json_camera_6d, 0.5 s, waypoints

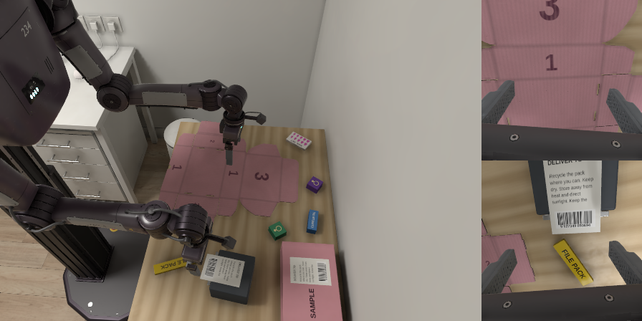R -105 248 908, 3 53 85, -22 83 -52, 110. L -24 -37 1136, -3 71 71, -22 69 -69, 110. Base. Camera 1014, 0 -62 -78
{"right": {"position": [-0.105, 0.248, 0.908], "rotation": [0.976, 0.168, -0.137, -0.215, 0.829, -0.516], "gripper": 0.110}, "left": {"position": [-0.024, -0.037, 1.136], "rotation": [0.976, 0.171, -0.134, -0.215, 0.687, -0.694], "gripper": 0.110}, "base": [0.000, 0.000, 0.000]}

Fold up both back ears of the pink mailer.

{"right": {"position": [-0.105, 0.247, 0.909], "rotation": [0.976, 0.168, -0.138, -0.215, 0.828, -0.518], "gripper": 0.110}, "left": {"position": [-0.025, -0.038, 1.137], "rotation": [0.976, 0.171, -0.134, -0.216, 0.686, -0.695], "gripper": 0.110}, "base": [0.018, 0.115, 0.081]}
